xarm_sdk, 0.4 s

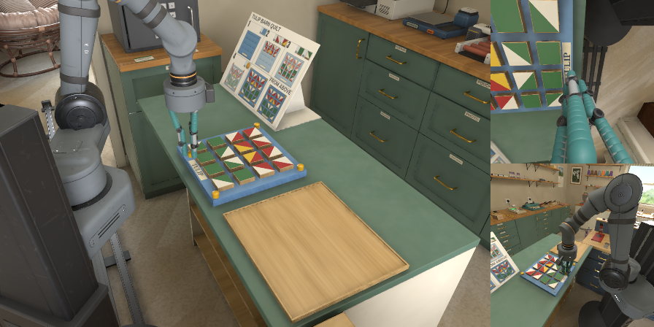R 358 -114 80, -1 -1 -100, -100 0 1, 17. Base. Camera -411 -568 671, 76 29 -58, 36 -93 0
arm.set_servo_cartesian([357.8, -113.7, 79.5, 179.3, -0.4, -89.8])
arm.set_gripper_position(111)
base.move(0.0, 0.0, 0.0)

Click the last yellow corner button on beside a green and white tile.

arm.set_servo_cartesian([427.4, -46.4, 74.3, 180.1, -0.1, -98.1])
arm.set_gripper_position(64)
base.move(0.1, 0.1, 0.0)
